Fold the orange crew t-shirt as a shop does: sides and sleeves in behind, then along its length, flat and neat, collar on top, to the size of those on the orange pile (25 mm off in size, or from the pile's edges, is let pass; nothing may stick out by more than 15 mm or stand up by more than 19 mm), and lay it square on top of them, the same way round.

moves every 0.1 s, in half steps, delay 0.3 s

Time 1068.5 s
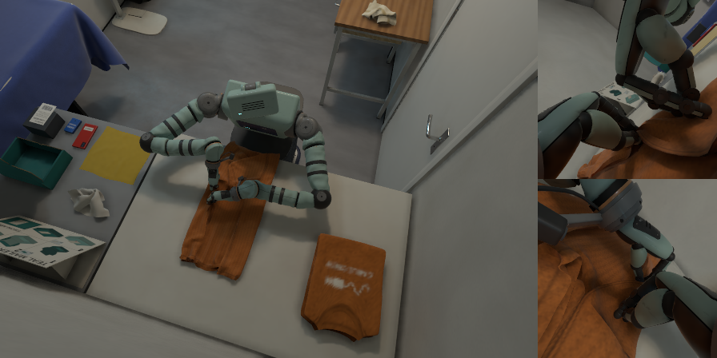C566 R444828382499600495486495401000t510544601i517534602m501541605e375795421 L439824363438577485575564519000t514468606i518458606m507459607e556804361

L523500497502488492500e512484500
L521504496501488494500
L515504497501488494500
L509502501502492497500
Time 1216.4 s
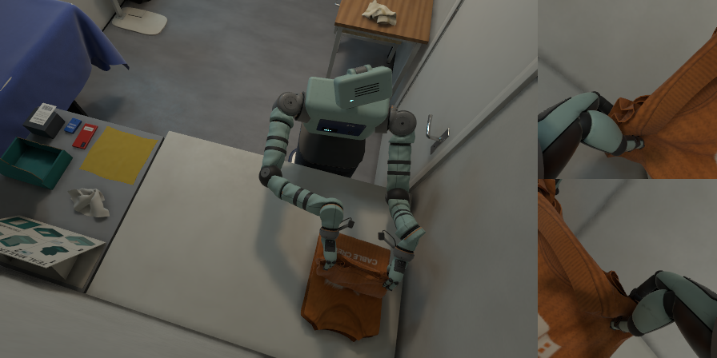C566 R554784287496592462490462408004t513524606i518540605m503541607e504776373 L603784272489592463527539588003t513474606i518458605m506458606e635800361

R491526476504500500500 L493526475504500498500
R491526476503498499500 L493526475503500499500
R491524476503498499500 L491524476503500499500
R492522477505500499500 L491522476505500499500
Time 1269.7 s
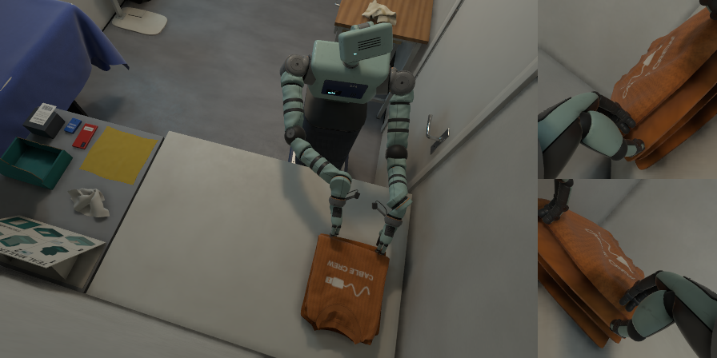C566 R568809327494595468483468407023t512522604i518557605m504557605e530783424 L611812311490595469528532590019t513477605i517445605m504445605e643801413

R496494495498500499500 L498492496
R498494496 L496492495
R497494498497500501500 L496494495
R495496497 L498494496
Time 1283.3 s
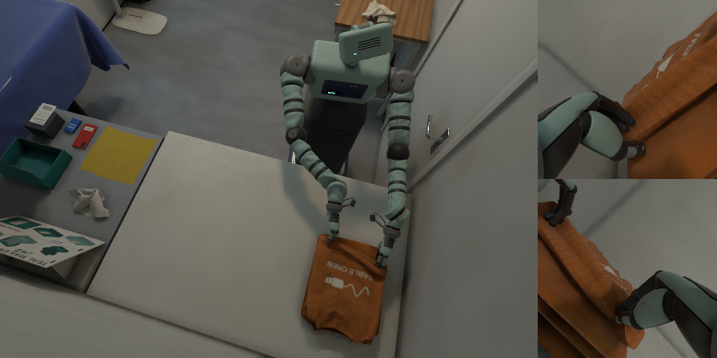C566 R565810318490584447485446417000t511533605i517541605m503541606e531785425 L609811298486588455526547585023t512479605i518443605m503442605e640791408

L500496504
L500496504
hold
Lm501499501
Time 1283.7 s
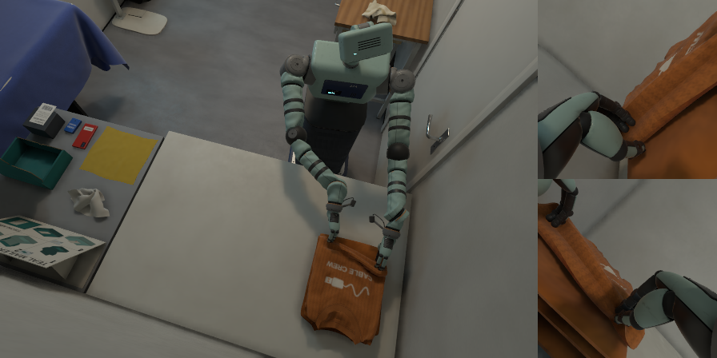C566 R565810318490584447485446417000t511533605i517541605m503541606e531785425 L608811296486587453525549583023t512479605i518443605m503442605e639790408

Li499499500
hold
L499496506
Lm499500500
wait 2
L499496506495500501500t500497500i501501500m500503500
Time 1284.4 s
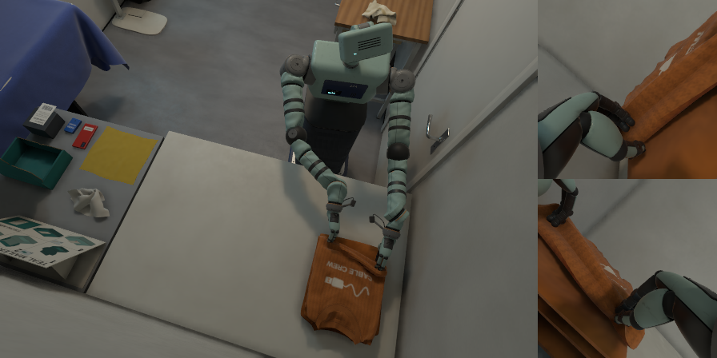C566 R565810318490584447485446417000t511533605i517541605m503541606e531785425 L608812296486587453525549583024t512479605i517442605m504442606e639790407

L499498506491500504500t500494500i501505500m500506500
L500500504490502506500
L498500503491502504500t500494500i500505500m500506500
L498498503492500502500t500494500i500505500m500506500
L500498504492500502500t500494500i500505500m500506500
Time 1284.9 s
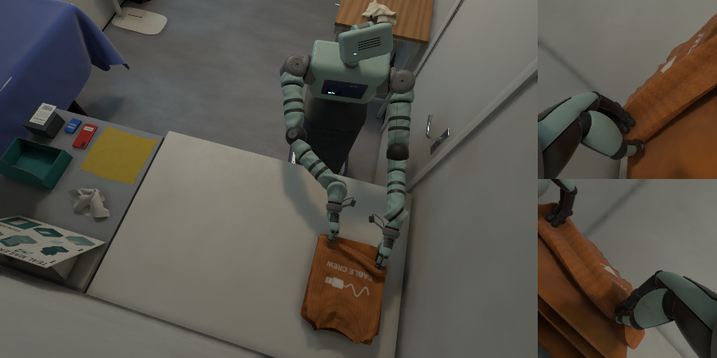C566 R565810318490584447485446417000t511533605i517541605m503541606e531785425 L608812296485585450525553581020t512477605i518444605m503445606e640792408

Lt500494499i500505500m500506499
Lt500493499i500506500m500506499
Lt500494500i500506500m500506500
L497496505t500494500i500506500m500505500
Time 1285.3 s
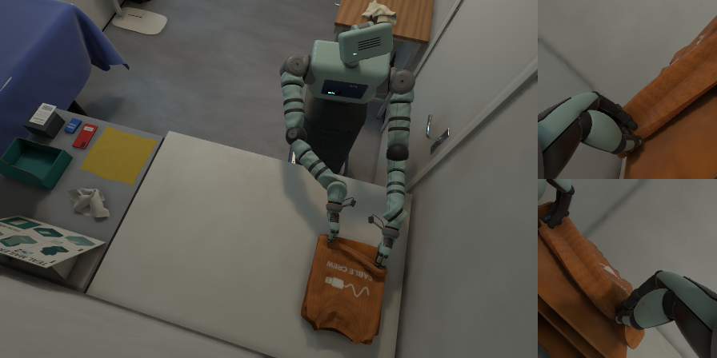C566 R565810319490584447485446417000t511533605i517541605m503541606e531785425 L608812296482581444524559577005t513470605i518451606m503452606e640794409

Lt500496499i500508498m500506499
Lt500494498i500506498m500503498
Lt501485496i499508497m500506497
Lt502476492i498511495m501507496
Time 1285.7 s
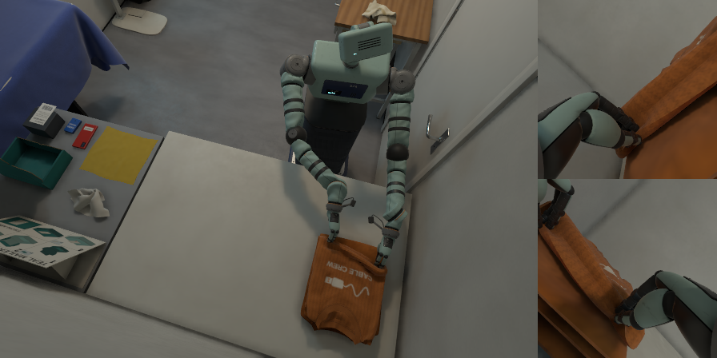C566 R565810319490584447485446417000t511533605i517541605m503541606e531785425 L608812296482581444524559577000t512468606i518454607m503457607e641794409

Lt503472489i498513494m501509495
Lt503472489
hold
L500494507
L501490510498500499500
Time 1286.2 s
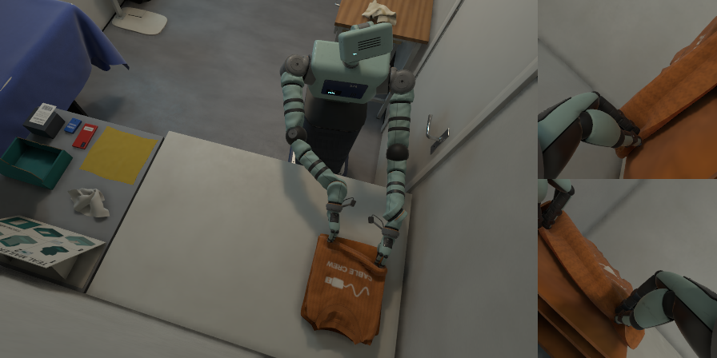C566 R565810319490584447485446417000t511533605i517541605m503541606e531785425 L608812296482581444524559577000t511469606i517459605m503458606e640794409

L502490513
L502494513
L502494513m502508496
L502494513
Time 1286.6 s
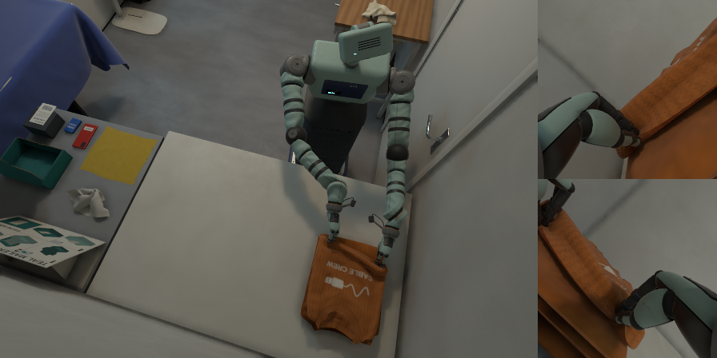C566 R565810318490584447485446417000t511533605i517541605m503541606e531785425 L608811296483581443524559577000t511467606i516463604m502459606e641795410

L500496512
L500496512
L502496513
L501494514
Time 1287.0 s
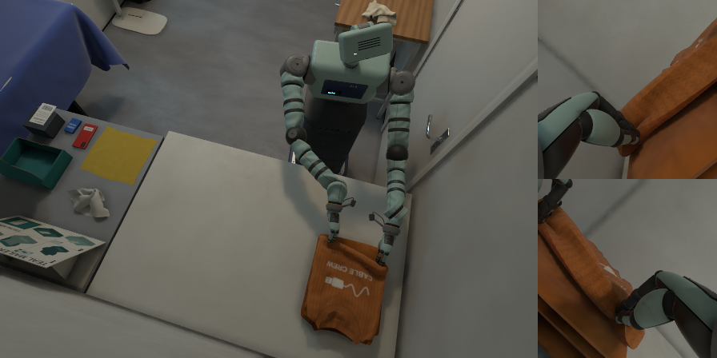C566 R565810318490584447485446417000t511533605i517541605m503541606e531785425 L609811298483581443524559577000t511466606i516463603m504458606e642799411

L501496514
L502496513
L502496513
L502496513
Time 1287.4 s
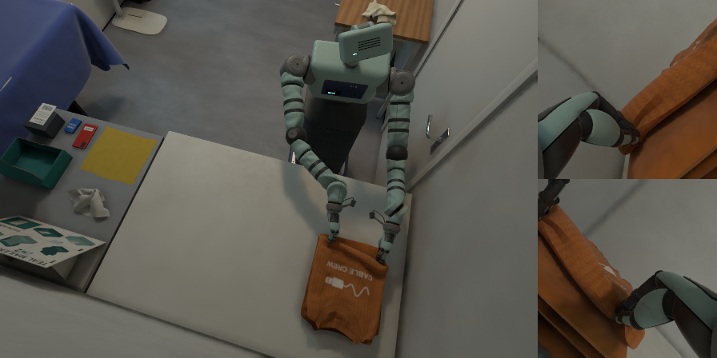C566 R565810318490584447485446417000t511533605i517541605m503541606e531785425 L610811300483581443524559577000t511466606i516463603m505458606e643801413

L502496513
L502496513
L502496513
L500496512
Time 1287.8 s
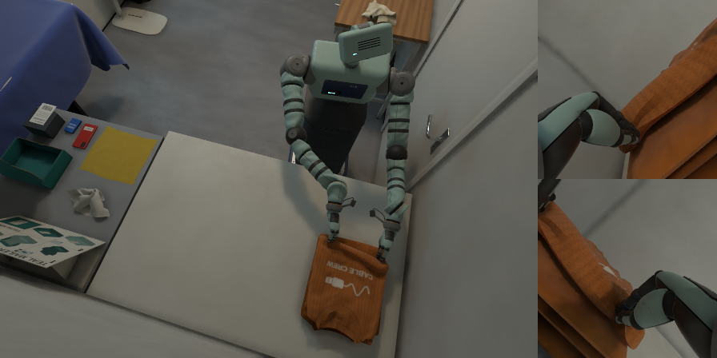C566 R565810318490584447485446417000t511533605i517541605m503541606e531785425 L610811302483581443524559577000t510466606i516463603m505458606e644804414

L499496509
hold
hold
hold
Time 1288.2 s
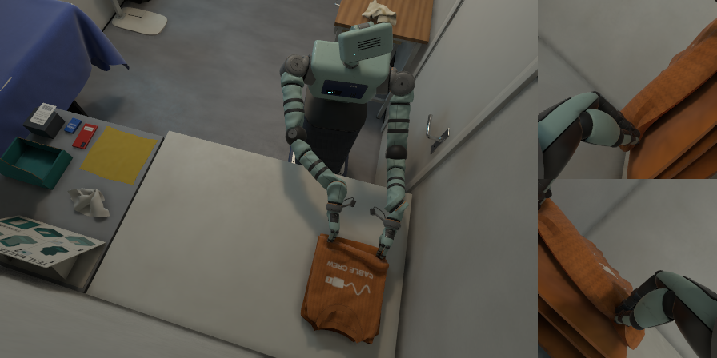C566 R565810318490584447485446417000t511533605i517541605m503541606e531785425 L611811304483581443524559577000t510466605i516464603m505457607e645806415

hold
hold
L499494502
hold
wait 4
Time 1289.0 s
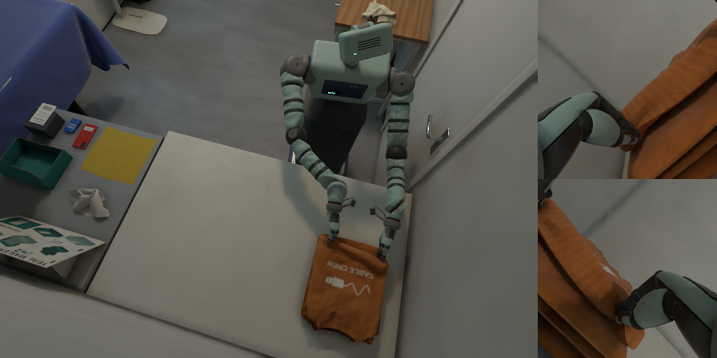C566 R565810318490584447485446417000t511533605i517541605m503541606e531785425 L611811304483581443524559577000t509465605i516464603m505457607e645806415

R498496508 L499496506 B501500500
R500496512 L500496512 B503500500
R500498516501500498500 L503498515 B506500500
R502498520e483508502 L502498520 B509500500
R502498524e480510502 L500498523 B511500500
R501498526e483514506 L503498527 B513500500
R504496530e486514508 L504494530 B514500500
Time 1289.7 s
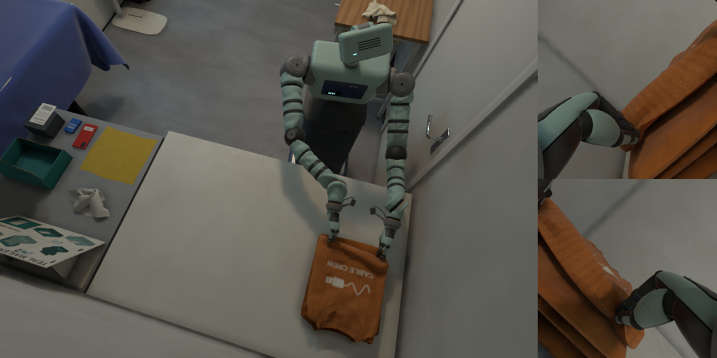C566 R565810319490584447485446417000t511533605i517541605m503541606e529786424 L611811305483580443524559577000t509465605i516464603m505457607e645808415

R503496532 L505496531 B514500500
R503496532 L504496530 B514500500
R504496530 L503496527 B513500500
R502498524 L504498525 B512500500
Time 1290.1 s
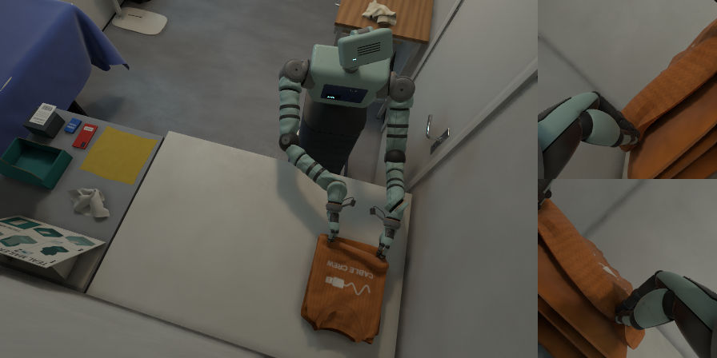C566 R565810319491584447485446417000t511533605i517541605m503541606e524789419 L611811304483581443524559577000t509465605i516464603m505457607e645813413

R501496522 L503496523 B510500500
R502496517 L502496517 B507500500
R502496513 L499494513 B505500500
hold
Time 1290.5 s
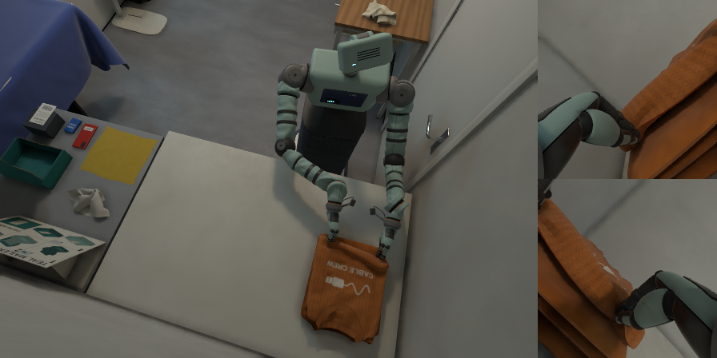C566 R565810319491584447485446417000t511533605i517541605m503541606e520793415 L611811304483581443524559577000t509465605i516464603m505457607e646817412

hold
hold
R498496503 L501496503
hold
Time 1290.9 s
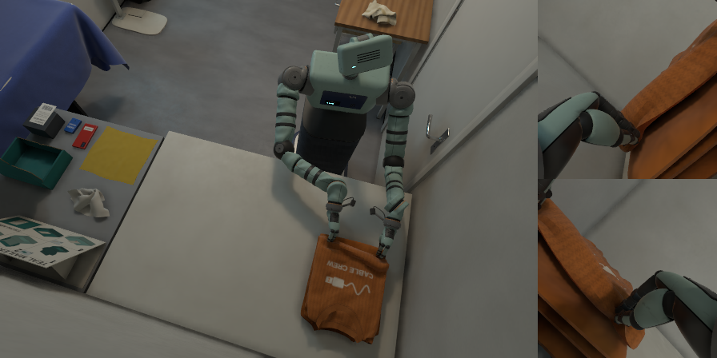C566 R565810319491584447485446417000t511533605i517541605m503541606e519795414 L611811304483581443524559577000t509465605i516464603m505457607e645818411

hold
hold
hold
R498496499 Lt506477491
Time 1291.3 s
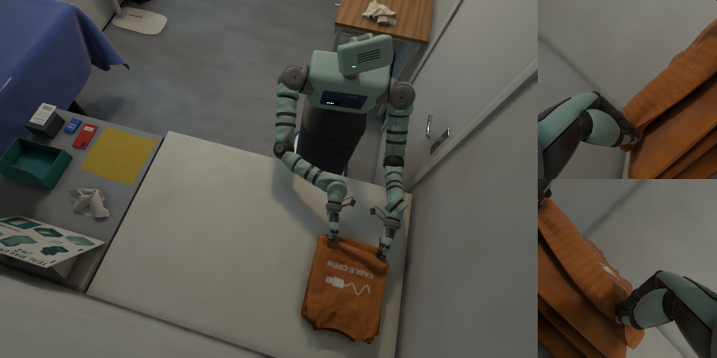C566 R565810319491584447485446417000t511533605i517541605m503541606e519795414 L611811304483581443524559577000t509465605i516464603m505457607e646818411

R496496495 Lt505484494i500502498m499505496
R497496494 L499494502t504501499i501486503m499492499
R495498493 Lt503517500i501479503m499485499
R497498494 L498494503t503522500i501478501m499481499
R497496494 L498494503499500502500t502518500i501484500
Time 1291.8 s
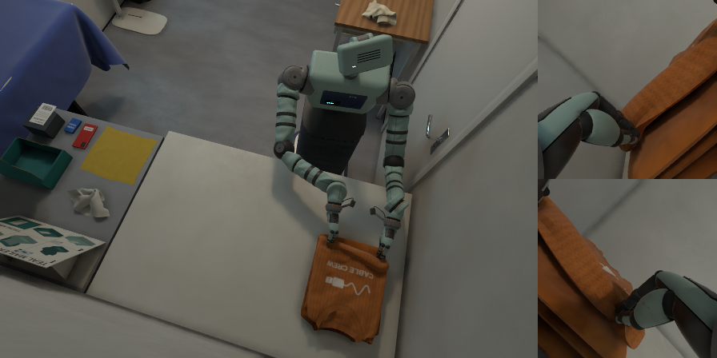C566 R564810318491584447485447417000t511533605i517541605m503541606e519794414 L611811304483581443524559577000t509464605i516462604m504456607e646818411

R495496493
R495498493 L496496502497500501500
R497498494 L495496504t500501500
R497498494
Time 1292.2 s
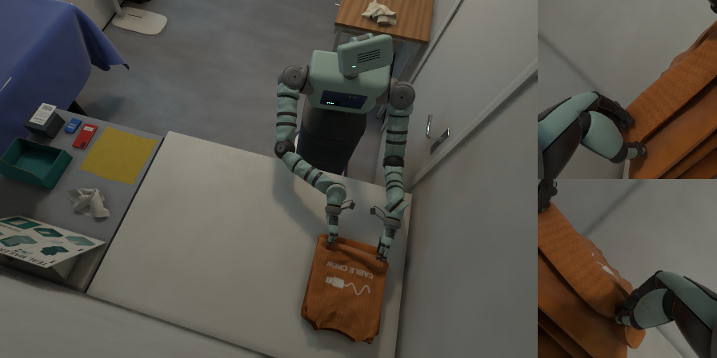C566 R564810316491584447485447417000t511533605i517541605m503541606e520793413 L611810304482580443524560577031t512483605i518439606m503438605e645818411

R495498493 L498494503498500499500
R497496494 L496494502497500501500
R498492499 L496494502
R499490502 L496494502497500501500
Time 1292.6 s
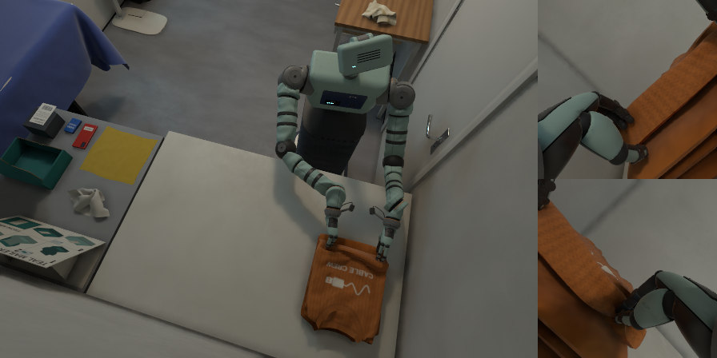C566 R563811313491585447485447417000t511533605i517541605m503541606e521792412 L610810304482580442523561576035t513484605i518437606m503437605e645819411

R499488502 L495494501
R498488503 L495496501497500501500
R498488503 L496496502497500501500
R498488503497500501500 L497496501
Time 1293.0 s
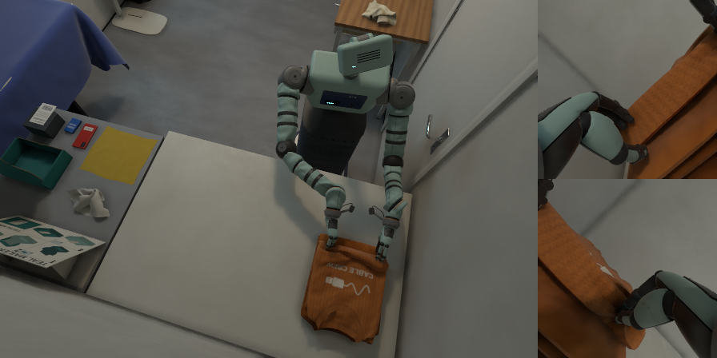C566 R563810312491584447485447417000t511533605i517541605m503541606e521791412 L610810304482579441523562575035t513484605i518437606m503437605e645819411

R498488503 L496494500497500501500
R498490503
R500490504 L496496502
R500490504 L497496501497500501500
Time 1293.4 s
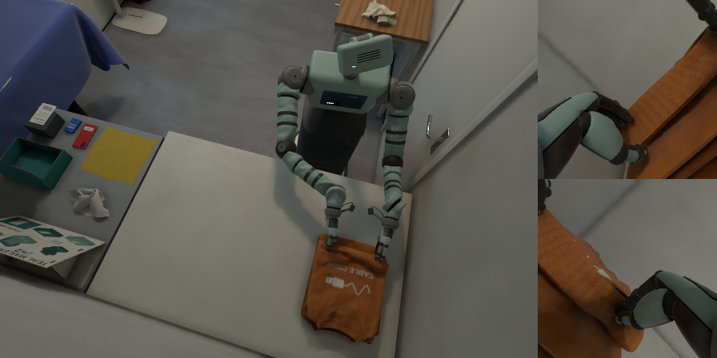C566 R563808312490584446485446417000t511533605i517541605m503541606e521790412 L609810304481577440523563574035t513484605i518437606m503437605e644819411

L497496501
R498494503 L498496503500500500500
L498496503
hold
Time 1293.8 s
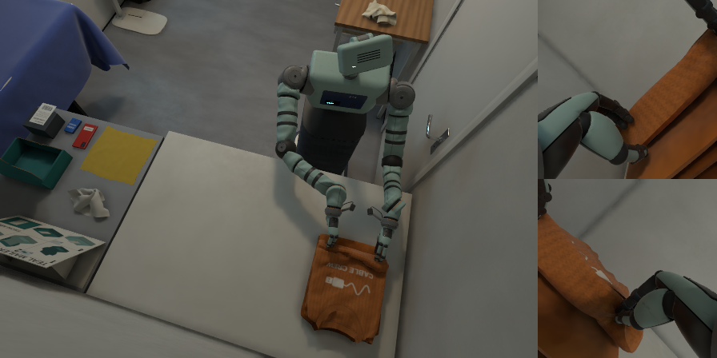C566 R563806313490584446485446417000t511533605i517541605m503541606e521790412 L608809304481576438522565573035t513484605i518437606m503437605e644819412

hold
hold
R499496502
hold
R499496502
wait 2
L501496505504500498500
R501498503 L501494510509500496500
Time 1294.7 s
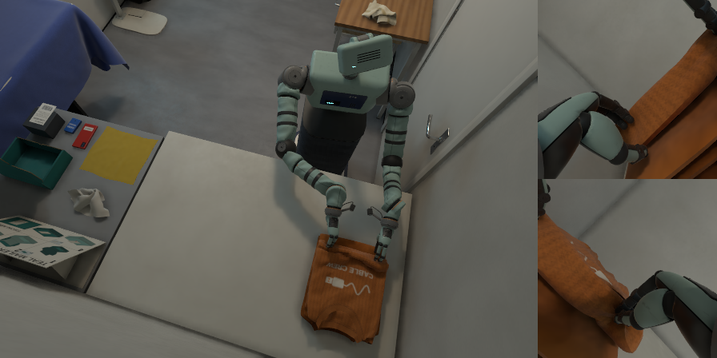C566 R563806312490584446485446417000t511533605i517541605m503541606e521790412 L608809304481577439522564573035t513484605i518437606m503437605e644819412

L500494512511500497500
R498498503 L502494513511500497500
R498498503 L503494511512500495500
L501496510512500495500
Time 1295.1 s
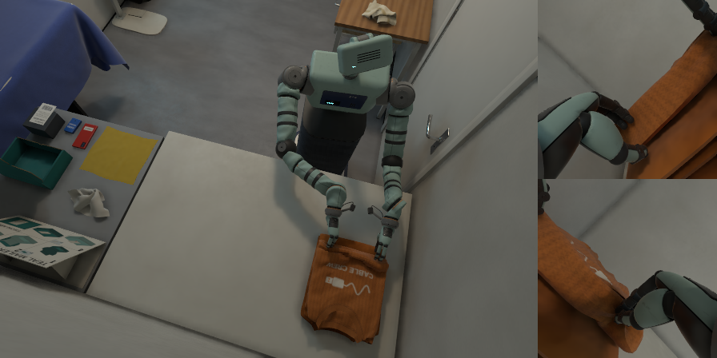C566 R563806312490584446485446417000t511533605i517541605m503541606e521790412 L608809305482579442524561576035t513484605i518437606m503437605e644819411

R499500502 L499498509514500496500
L500498507515500495500
R498500503 L500498507515500495500
L500498507514500496500
